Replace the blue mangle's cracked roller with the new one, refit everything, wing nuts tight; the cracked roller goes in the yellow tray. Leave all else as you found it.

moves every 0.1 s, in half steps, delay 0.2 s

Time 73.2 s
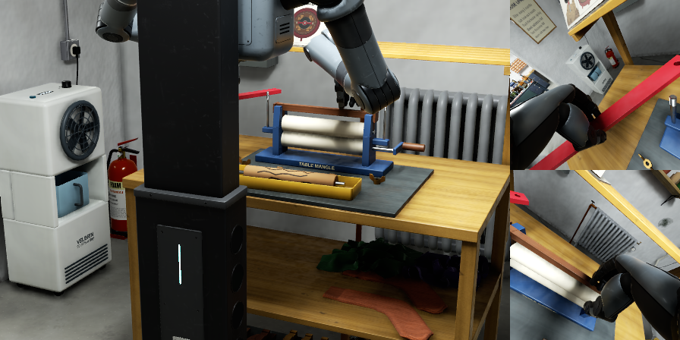C516 R568613791499600499548502588031t517523623i526570624m506570624r485571621e570583685 L483611817500600501559501420024t517476624i525436625m506436625r486437621e412554767

R548528436498510499500 L568486494500530500500
R541540444498508499500 L577496493500534500500
R533552454500508500500 L581498492500536500500e543492517
R525568464500510500500 L581500492500536500500
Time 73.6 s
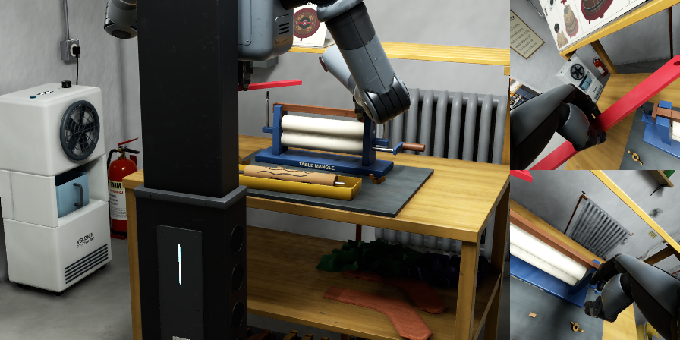C516 R579618776499600499554501584031t517523623i526571624m506570624r485571621e572585668 L495605816500600501543501410024t517476624i525436625m506436625r486437621e417552770

R521584469500510500500 L583498493500536500500
R516592472500510500500e485506476 L581500492498536499500
R516590474501510498500e485506482 L581498492498536499500
R514576479501508498500e485506488 L582498490501534498500
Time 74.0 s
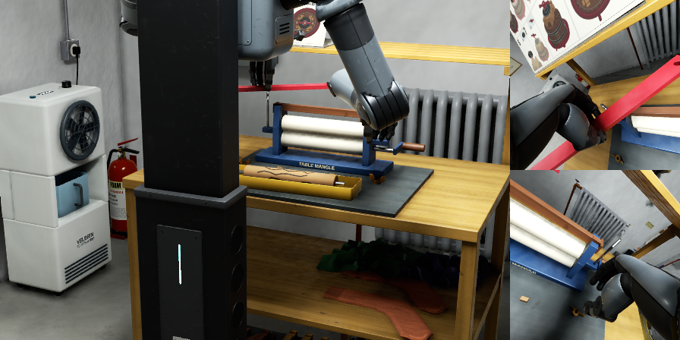C516 R584634768499600499560501580031t517523623i526571624m506570624r485571621e570586659 L514605814499600500517500401024t517476624i525436625m506436625r486437621e426551773

R510560484500506500500 L582498490501534498500
R506540489500506500500 L581498492501536498500
R503522492 L581500492500536500500e547488504
R501508496 L579500492500534500500e550486503
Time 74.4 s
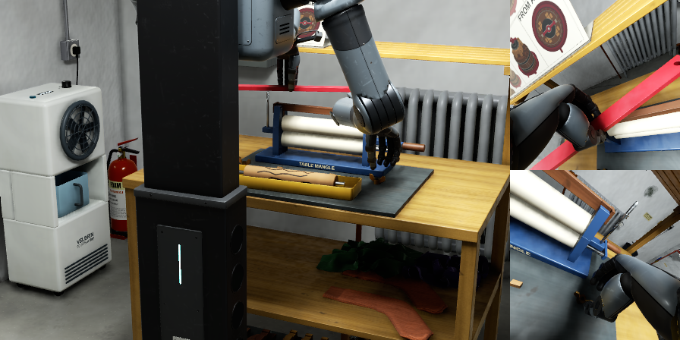C516 R587650764500600499565501576031t517523623i526571624m506570624r485571621e567587656 L534605812500600500487500401024t517476624i525436625m506436625r486437621e439550775

L572498493501532498500e546488501
R502500501 L561498494501528498500
L546498495500520500500
L531500496498514499500t502470490m500508498
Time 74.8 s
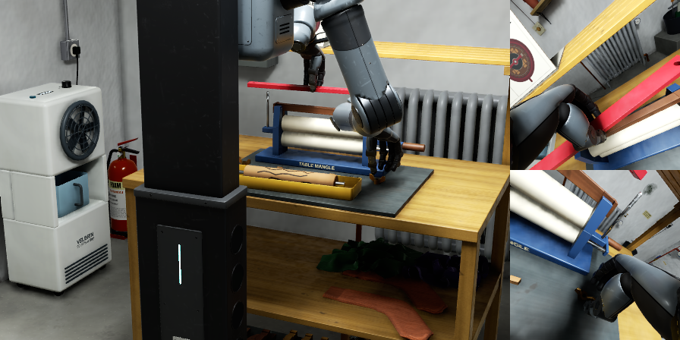C516 R587651763500600499565501576031t517523623i526571624m506570624r485571621e566587656 L548605811499600501466500406024t517476624i525436625m506436625r486437621e448548775

L517500500499508497500
L506504500
L501512498
L498514499
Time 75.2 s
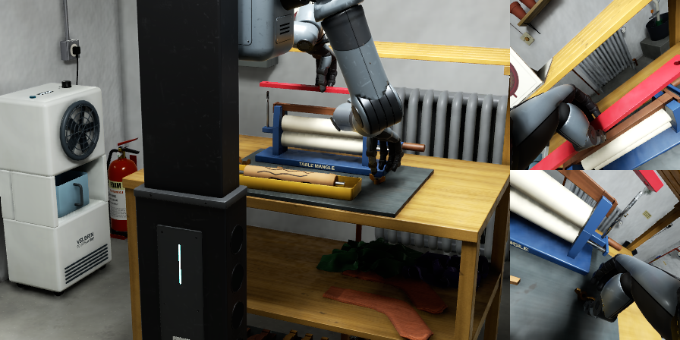C516 R587651764500600499565501576031t517523623i526571624m506570624r485571621e566587656 L554605810500600500458500409024t517476624i525436625m506436625r486437621e453547775

L498508499
L500502500
L500500500
hold
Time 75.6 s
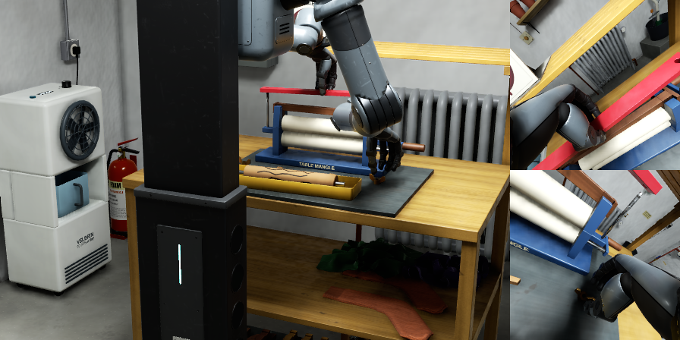C516 R587651764500600499565501576031t517523623i526571624m506570624r485571621e566587656 L554607810500600500458500409024t517476624i525436625m506436625r486437621e453548774

hold
L498498499501504503500
L498498499501506503500
L499498497501506503500
L499498497501506503500
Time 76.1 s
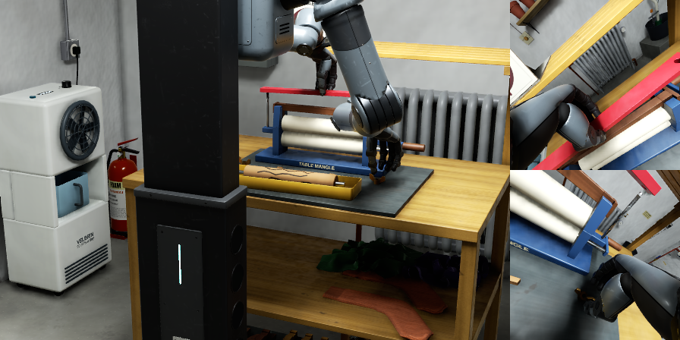C516 R587651764500600499565501576031t517523623i526571624m506570624r485571621e566587656 L554607810499600500457500410024t517476624i525436625m506436625r486437621e453548774

hold
Lm500509496r500503499
hold
hold
